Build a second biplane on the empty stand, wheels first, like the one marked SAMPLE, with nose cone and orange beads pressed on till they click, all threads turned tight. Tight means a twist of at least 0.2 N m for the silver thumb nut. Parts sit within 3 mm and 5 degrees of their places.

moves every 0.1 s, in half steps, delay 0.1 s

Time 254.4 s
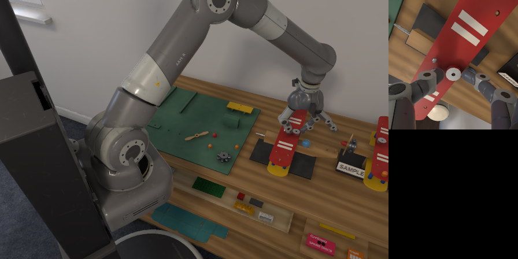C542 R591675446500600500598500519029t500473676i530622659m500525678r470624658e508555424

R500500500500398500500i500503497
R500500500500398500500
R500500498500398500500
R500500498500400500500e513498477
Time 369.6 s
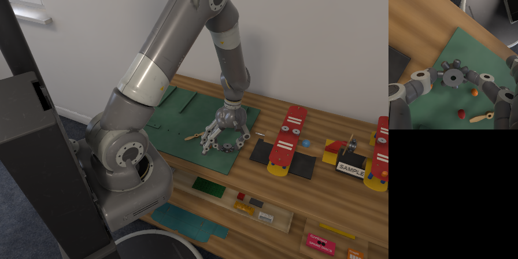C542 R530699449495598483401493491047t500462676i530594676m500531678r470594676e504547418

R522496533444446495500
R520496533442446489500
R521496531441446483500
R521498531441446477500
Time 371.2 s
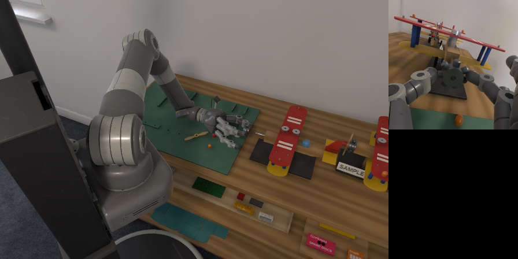C542 R548695467587498451452477416046t500462676i530594676m500531678r470594676e455607472

hold
hold
R504500496
R508500492500500502500
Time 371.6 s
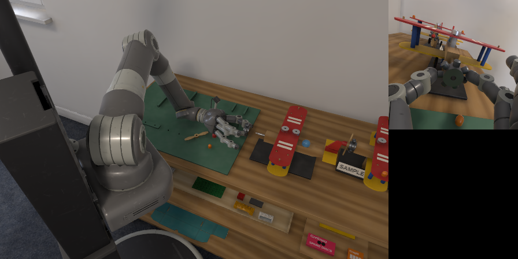C542 R548695467587498451452477416046t500462676i530594676m500531678r470594676e455608472

R516500491
R521500489
R523500487
R523498487
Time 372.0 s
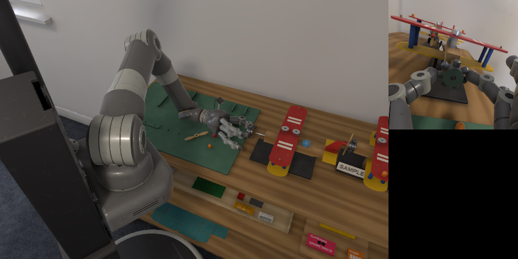C542 R551695465587498451452476416046t500462676i530594676m500531678r470594676e457607472

R517498489
R512500493
R508500496
R506498498
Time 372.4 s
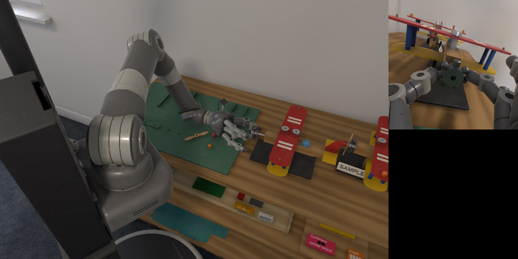C542 R555695463587498451452476416046t500462676i530594676m500531678r470594676e459607472

hold
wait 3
R502500498
R506502496
R508502494
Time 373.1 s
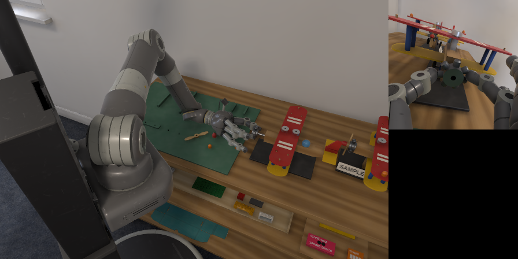C542 R555695463587498451452477416046t500462676i530594676m500531678r470594676e460607472

R512500493
R516500491
R520500491
R520500491
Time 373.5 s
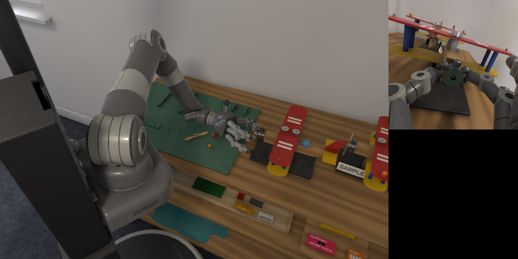C542 R558695462587498451452477416046t500462676i530594676m500531678r470594676e462607471

R516500491
R512500493
R506500496
R504500498
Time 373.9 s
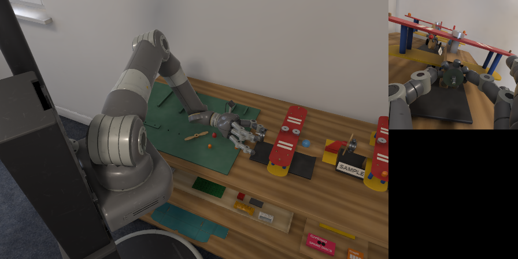C542 R562695460587498451452476416046t500462676i530594676m500531678r470594676e464608471

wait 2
Rt500508498m500487496
Rt500503500m500496499
Rt500499500m500501500
Rt500498500m500502500
Rt500496500m500503500
Rt500495500m500504500
Rt500493500i500514493m500508500r500514493
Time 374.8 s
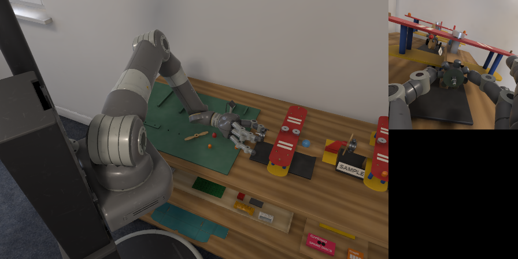C542 R562695460587498451452476416051t500460676i530594676m500534678r470594676e464608471

Rt500496500i500520489r500520489
Rt500499500r500522486
Ri500516489r500516489
Ri500512491r500512491
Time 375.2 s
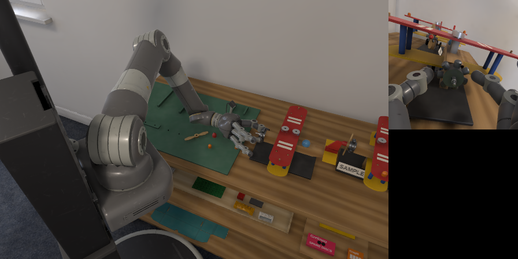C542 R563695460587498451452476416063t500455676i530610668m500541678r470612667e464608471

R496500502i500510492r500508494
R492500504i500506495
R486498507i500504497
R481498511r500501499
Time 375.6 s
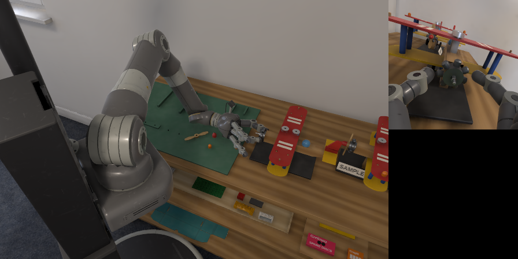C542 R562695460587498451452476416063t500455676i530622659m500542677r470624658e464608471

R477494511
R479492511
R484490509
R492492506
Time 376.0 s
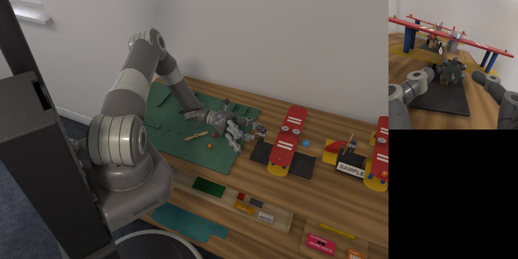C542 R557694463587498451452476415063t500455676i530625657m500542677r470624658e460606471

R498494502
R500498500
hold
hold
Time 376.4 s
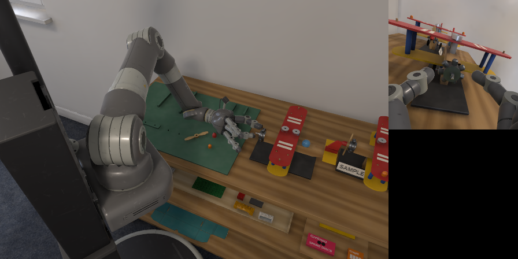C542 R556692463587498451452477416063t500455676i530625657m500542677r470623658e459605471

hold
hold
Rt500498501m500503501
Rt500486504m500514504
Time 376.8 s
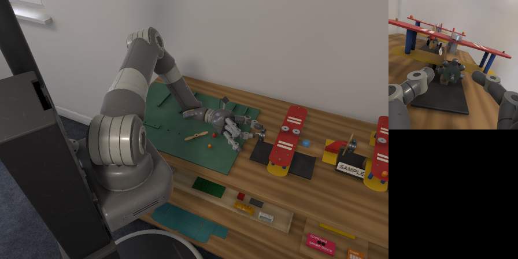C542 R556692463587498451452477416063t500455676i530625657m500542677r470623658e459605471

Rt500468504m500526504
Rt500457500m500540501
Rt500464497m500536497
Rt500478496
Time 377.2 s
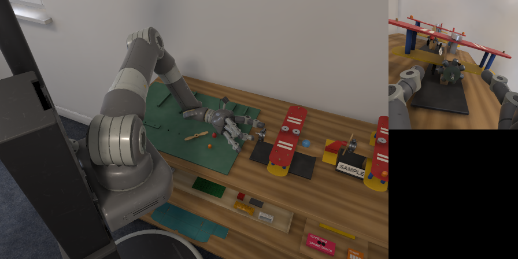C542 R556692463587498451452476416099t500438680i530625657m500560682r470623658e459605471

Rt500490497
Rt500495498
hold
Rt500498499
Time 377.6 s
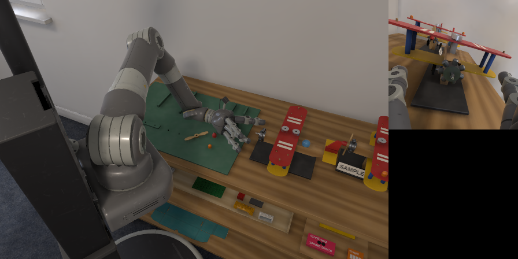C542 R556693463587498451452476416152t500409677i530625657m500590678r470623658e459605471

R498498500502502502500t500507500m500492500
R496494502504502502500t500512500m500489500
R492490504510506502500m500489500
R486490503516510505500t500510499m500490499
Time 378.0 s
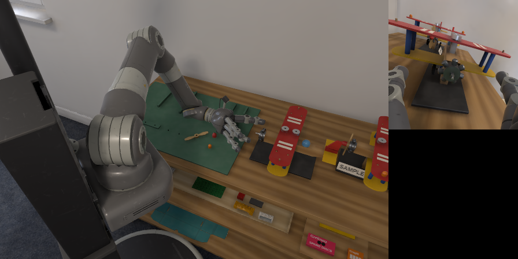C542 R555692464587500450451477416146t500414677i530625657m500583679r470623658e460604471

R482488507522512507500t500507499m500490499
R476488507526514507500t500507500m500490500
R474490509528516507500t500506500m500488500
R476494509528518507500t500507500m500488500
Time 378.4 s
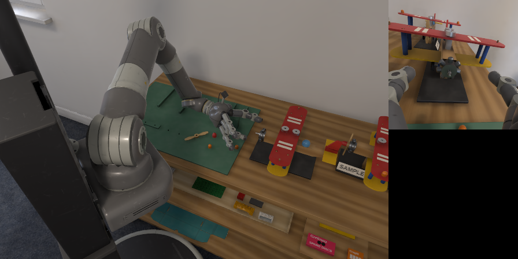C542 R551690465582512444445488417123t500424676i530625657m500570678r470623658e462595469

R478496509528518507500t500507500m500489500
R478498507528518505500t500508500m500488500
R476498507528518505500t500508500m500488500
R476500509526518505500t500509500m500488498
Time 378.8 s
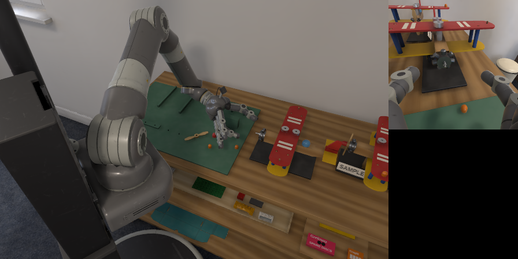C542 R545689467573529438434503425103t500431676i530625657m500557678r470623658e466586466

R478500507526520505500t500509500m500488492
R480500507526520505500t500509499m500488486
R480500505526518503500t500510499m500488484
R480500505524518503500t500510500m500489489
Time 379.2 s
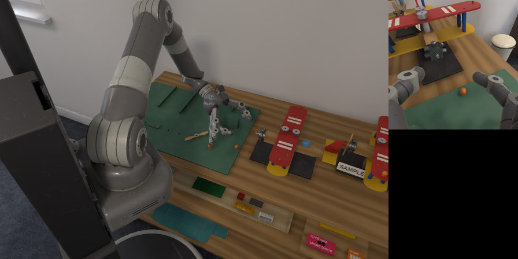C542 R540690468562544435424515437077t500440676i530625657m500541671r470623658e470579463

R480500507522520503500t500510498m500489495
R480502507524520503500t500512491m500491499
R480502505524518503500t500512487m500494500
R482500503522520503500t500512484
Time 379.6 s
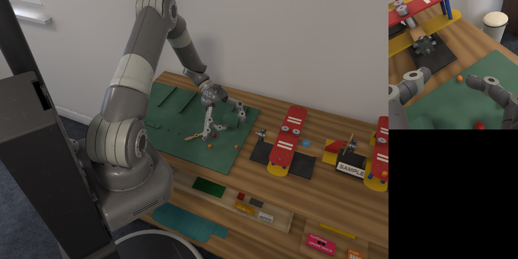C542 R535691470552557436416524452052t500452674i530625657m500528660r470623658e473573459

R482502505520520503500t500511489
R482502505520520501500t500509494
R480504505520520501500t500507498
R480502505520520501500t500505500
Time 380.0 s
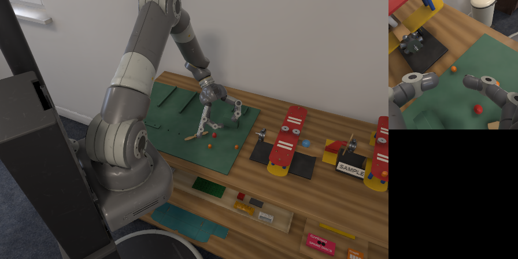C542 R530691471542567439409530470035t500467658i530625657m500525660r470623658e476568455

R484502503520520501500t500493503m500498499
R484502503520520501500t500503501m500500499
R482504505520520501500t500503500
R482504505518520501500
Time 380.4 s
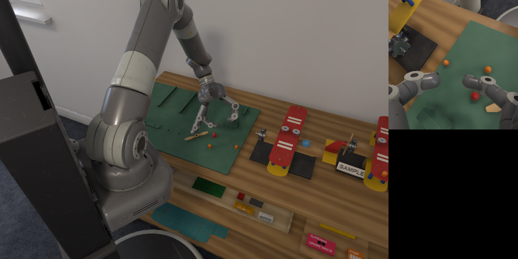C542 R526692472533576444406533489033t500467659i530625657m500524660r470623658e479564452

R482504505518520501500
R482504503518522501500
R482502503518522503500
R482504503518520503500
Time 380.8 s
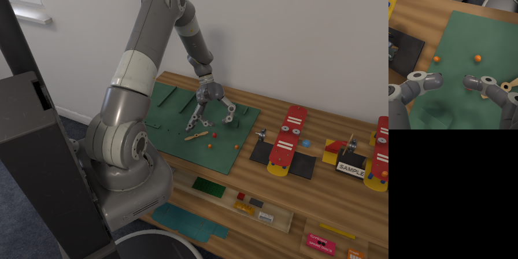C542 R522693474525583451406533509029t500473658i530625657m500525660r470623658e481560448

R482504505518522501500
R482504505518522501500
R482506505518522501500
R480506503518524501500
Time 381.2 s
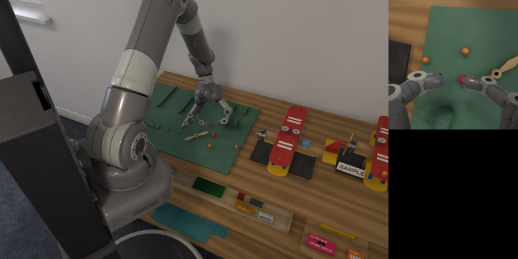C542 R517694475517590459409530529029t500473658i530625657m500525660r470623658e482556444

R480506503518524501500
R482506503516524501500
R482506505516524501500
R480508503518524501500
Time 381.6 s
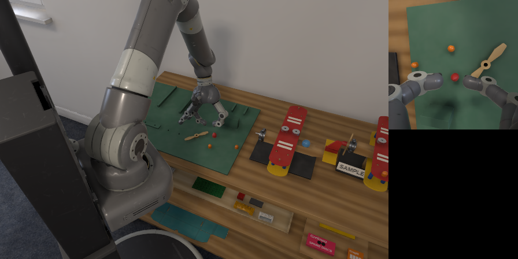C542 R513696476510594469417525549029t500473658i530625657m500525660r470623658e483553441

R478508503518526501500
R480506505516526501500
R480508505516526501500
R478510503518528503500
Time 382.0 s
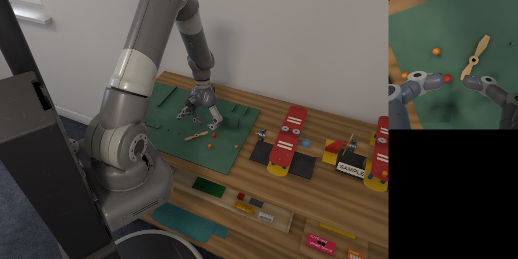C542 R508698477505597478427519566029t500473658i530625657m500525660r470623658e483550438

R478512503518528503500
R480516503516526501500
R480518503514524501500
R482516503514522501500
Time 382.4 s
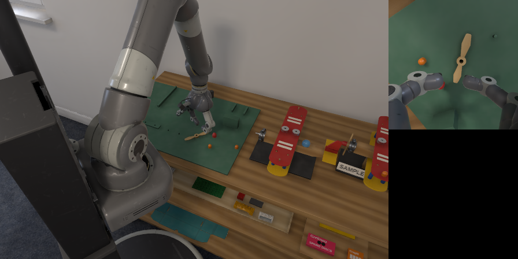C542 R503701479501600492445508583029t500473658i530625657m500525660r470623658e483548436

R488514503512518501500
R492510502506512500500
R496508500504506500500
hold
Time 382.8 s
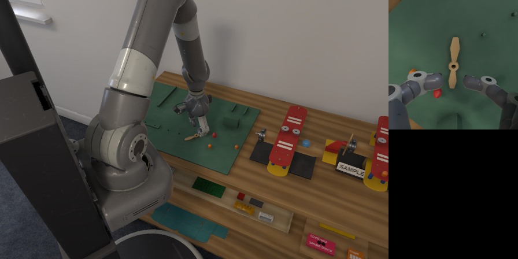C542 R500704480500600499457501590029t500473658i530625657m500525660r470623658e483548436

hold
R500498500
hold
R500504500
R500510500
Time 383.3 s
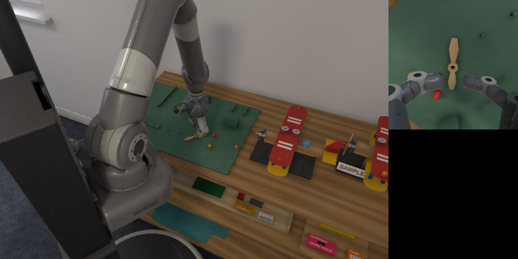C542 R500704480500600500458500591029t500473658i530625657m500525660r470623658e483548436

R498516500
R498526500
R498530500
R500528500
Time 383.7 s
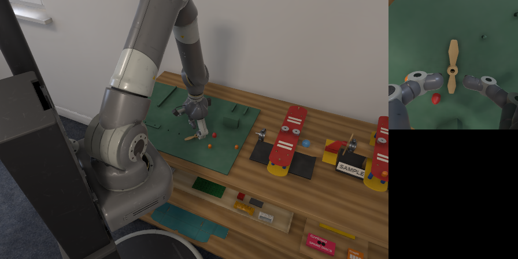C542 R499708480500600500458500591029t500473658i530625657m500525660r470623658e484551438

R500522500
R500514500
hold
R500500500
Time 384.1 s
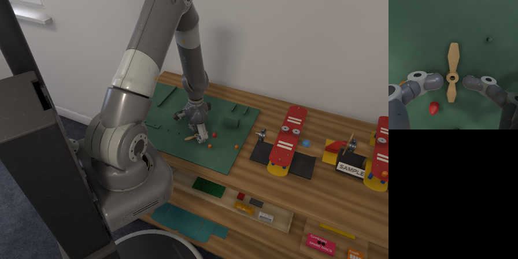C542 R499713480500600500458500591029t500473658i530625657m500525660r470623658e485554441

Rt500503500m500496501
Rt500504500
Rt500504500m500495501
Rt500504500m500495500
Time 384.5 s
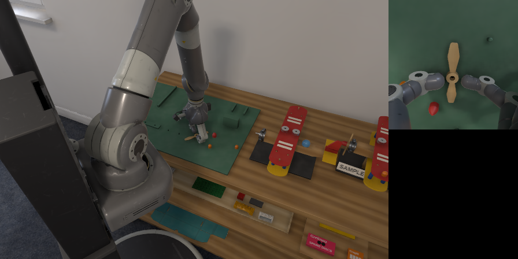C542 R499714480500600500458500591024t500475658i530625657m500522660r470623658e485554441

Rt500504500m500494500
Rm500494499
Rt500504499m500495499
Rt500504499m500495500
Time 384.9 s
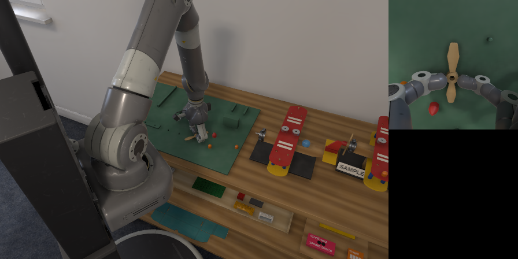C542 R499713480500600500458500591014t500479659i530625657m500516660r470623658e485554441

Rt500500499m500498499r500501499
Rt500501498i500497502m500496498r500499501
Rt500502498i500494505m500495497r500496503
R500500500t500504498i500493506m500494497r500494505
R500496500i500492506r500493506
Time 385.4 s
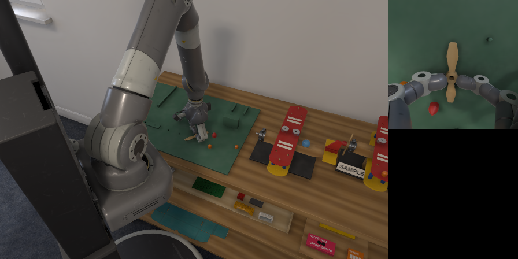C542 R499713480500600500458500591013t500479658i530622659m500515660r470622660e485554441

R500486500t500505498i500492506m500493497r500492506
R500478500i500492506r500492506
R500472500i500492505r500493505
R500470500i500492505r500493505
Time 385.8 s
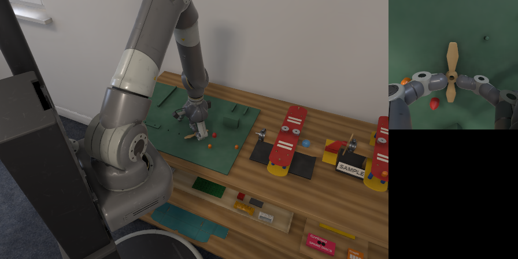C542 R499711480500600500458500591012t500479658i530613666m500515660r470613667e484552440

R500474500i500492505
R500482498i500492505
Ri500492504r500499500
R500498500i500495503r500501499
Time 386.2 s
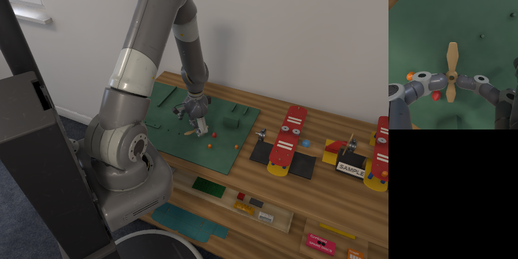C542 R499705480500600501458500591012t500479658i530602673m500515660r470606671e483548436

hold
Ri500497501r500497502
R500500498498498502500i500498500
R506496498494492502500
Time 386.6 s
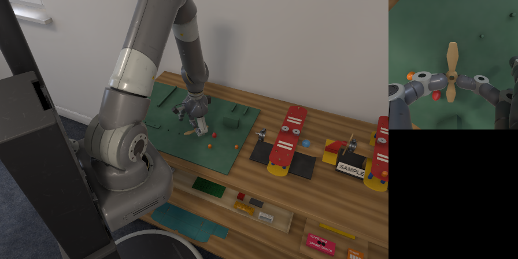C542 R499705480500600500458500591012t500479658i530599675m500515660r470607671e483548436

R514492499490484500500i500498501r500499500
R522488497482470501500
R530484493474458501500
R538480494468450500500r500497501
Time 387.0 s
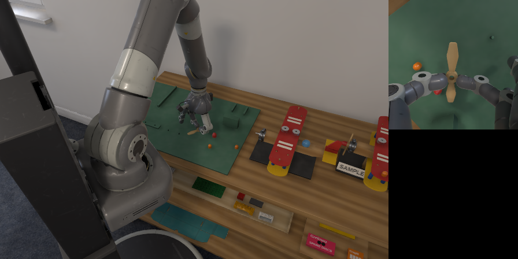C542 R503703479500599489442509581012t500479658i530595676m500515660r470603673e485550437

R540478492462444498500r500495502
R540478492460442498500
R540480492458444498500r500495502
R540482492458448496500
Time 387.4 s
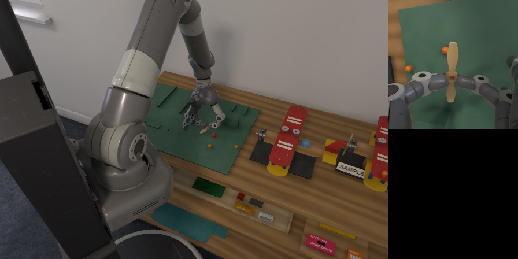C542 R512698476510593464415527545012t500479658i530595677m500515660r470598675e485555442

R540482492458450494500
R538482492458452494500
R539484490458452494500
R539486490456454494500
